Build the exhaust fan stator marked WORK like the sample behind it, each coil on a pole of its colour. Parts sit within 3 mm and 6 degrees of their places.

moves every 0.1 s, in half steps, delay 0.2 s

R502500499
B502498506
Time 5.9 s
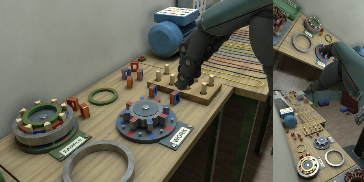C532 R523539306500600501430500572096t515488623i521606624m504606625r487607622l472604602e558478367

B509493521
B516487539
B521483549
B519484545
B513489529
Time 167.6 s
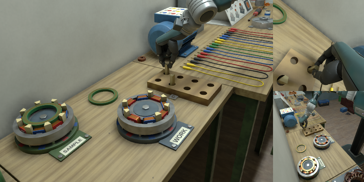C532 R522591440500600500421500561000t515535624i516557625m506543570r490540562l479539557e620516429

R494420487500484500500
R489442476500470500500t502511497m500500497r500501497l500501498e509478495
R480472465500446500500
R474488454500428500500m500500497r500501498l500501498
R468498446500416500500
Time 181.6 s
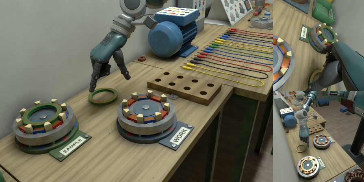C532 R477585400499600497417498444071t515488623i515605624m507543574r490540566l478539560e574513420

R468544550502534499500e469520484
R475540543502528499500
R484532528503518500500
R491522512503510500500
R497510502
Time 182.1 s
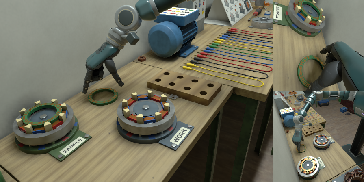C532 R468597415500600499404500473072t515488623i515605624m507543574r490540566l478539560e567518417

hold
R500498497500500500500
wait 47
R502504499
R502508499
R500516497
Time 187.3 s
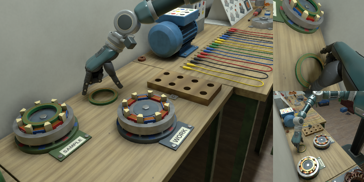C532 R467599416500600499403500476072t515488623i515605624m507543574r490540566l478539560e566520416

R502518496
R502518496
R500510497t500507502i500493502
R500506497t500509502i500491502
R500504497i500492501
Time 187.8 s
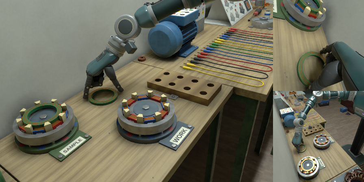C532 R468603416500600499403500476072t515488623i515605624m507543574r490540566l478539560e565522416

Rt500502501i500498501
Rt500507503i500494502m500500499r500500499l501500499
Rt501511504i501489503m500500497r500500497l501500497
Rt501512503i501486503
Rm500500497r500500497
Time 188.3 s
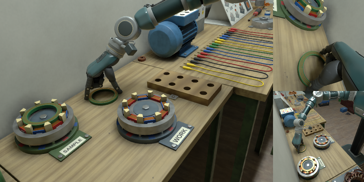C532 R468603416500600500403500476066t514492624i515601625m507543574r490540566l478539560e565523416

R503500498t500514503i500490502m500500497r500500497l501501497
R503492498t500514503m500500497
R505472493m500500497r500500497
R507440489t500513503m500500497r500501497l500500498e508452501
R521414475500502500500e527430509
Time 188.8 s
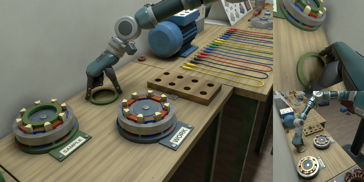C532 R467603416500600499403500476064t515491624i515598626m507544569r490540562l479539556e565523416

R541402455500506500500m500500497r500501497l500500498e547416514
R564420429500508500500e560416514
R580444411500508500500e563426512
R590472398499508498500t501514503i500492501m500501498r500501499l500501499e560448511
R594490393499508498500e558474515
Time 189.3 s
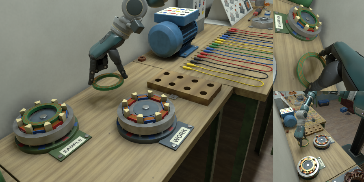C532 R475585408500600500402500479065t515490624i515597626m507544565r490541558l479540552e574505418

R588504398499508498500e551510523
R577510411499508498500r500501499l500501499e543530525
R556514435500508500500
R535514460
R515510478
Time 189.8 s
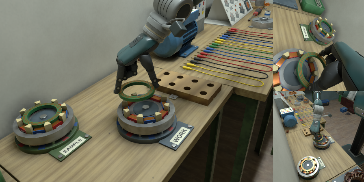C532 R497582385500600500401500486065t515490624i515597626m507545563r490542557l478541551e588500422

R507504489499500498500
R502500496
hold
hold
hold
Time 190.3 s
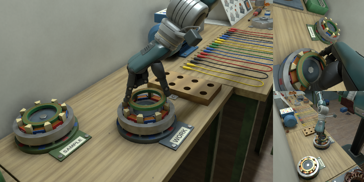C532 R501584379500600500401500488065t515490624i515597626m507545563r490542556l478542551e589502424

R498502497501500502500
R496504498501500504500
R496506498501500504500
R496506498501500504500
R498512497
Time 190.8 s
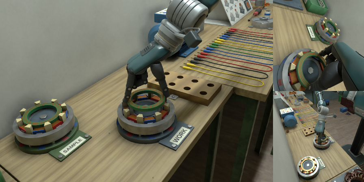C532 R501585380498600500401498488065t515490624i515597626m507545563r490542556l478542551e589503424

R500518497501500502500
R500518497
R500514497
Rt500515503i499493501r499501500
hold
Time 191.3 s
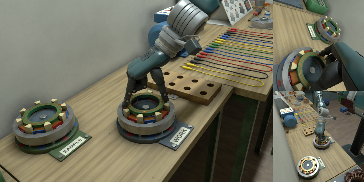C532 R500588380497600500401497488065t515490624i515597626m507545563r490542556l478542551e589506424

hold
R500500497
R500502497t500512503i500495501
Rt500504501i500499500
Rt500499500i500501500
Rt500499500i500502500
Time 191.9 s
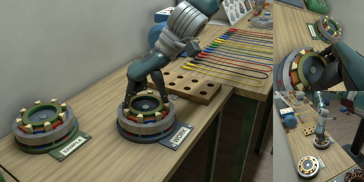C532 R500589380497600500401497488065t515490624i514597626m507545563r490543556l478542551e588507425

Rt500499500i500503499
Rt500499500i500503499
Rt500499499
Rt500499500i500504499
hold
Ri500504499m500499502r500499502l500499501
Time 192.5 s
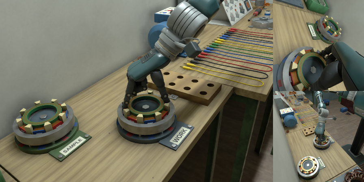C532 R500589380497600500401497488069t515486622i514597626m507545563r490543556l478542551e588507425

Ri500503499m500499504r500498502l501498502
Rm500499504r500498503
Rt500501500i501503499m500500506r501498503l501499505
Rm500500506r500499506
Ri501504499m500500506
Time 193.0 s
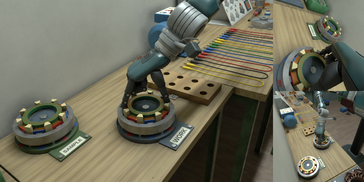C532 R500589380497600500401497488071t515486622i514601625m507544566r490541558l478540552e588507425

Rl500500502
Ri500503499r500500502l500500502
hold
hold
hold
